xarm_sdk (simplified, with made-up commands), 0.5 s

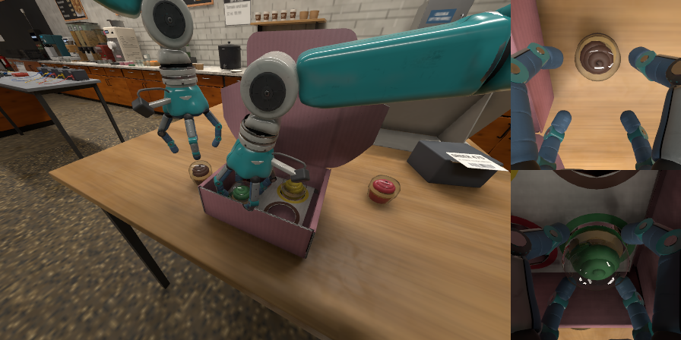R 425 58 907, 10 23 -97, -39 91 18, 60, tips 0 -37 123, 36 0 123, 0 36 123, -36 0 123. L 501 176 971, 1 0 -100, -41 91 0, 73, tips 0 43 123, 43 0 123, 0 -43 123, -43 0 123. Base. Head 5 36. Camera 164 8 1152, 81 7 -58, 9 -100 0
right.set_servo_cartesian([425.0, 57.7, 906.9, 169.7, 10.3, -158.8])
right.set_gripper_position(402)
right.move_thumb(0.0, -37.2, 122.9)
right.move_index(36.3, 0.0, 123.0)
right.move_middle(0.0, 35.8, 123.2)
right.move_ring(-36.4, 0.0, 122.9)
left.set_servo_cartesian([500.8, 176.1, 970.7, -180.0, 0.6, -155.8])
left.set_gripper_position(494)
left.move_thumb(0.0, 43.5, 122.9)
left.move_index(43.2, 0.0, 122.8)
left.move_middle(0.0, -43.2, 122.9)
left.move_ring(-43.4, 0.0, 123.0)
base.move(0.0, 0.0, 0.0)
head.move(5.1, 35.5)

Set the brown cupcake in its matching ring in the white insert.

right.set_servo_cartesian([425.4, 53.7, 941.6, 169.7, 10.3, -158.8])
right.set_gripper_position(479)
right.move_thumb(0.0, -43.2, 122.9)
right.move_index(42.3, 0.0, 123.0)
right.move_middle(0.0, 43.1, 123.1)
right.move_ring(-43.1, 0.0, 122.9)
left.set_servo_cartesian([500.5, 176.0, 970.7, -180.0, 0.6, -155.8])
left.set_gripper_position(497)
left.move_thumb(0.0, 43.7, 122.9)
left.move_index(43.6, 0.0, 122.8)
left.move_ring(-43.1, 0.0, 123.0)
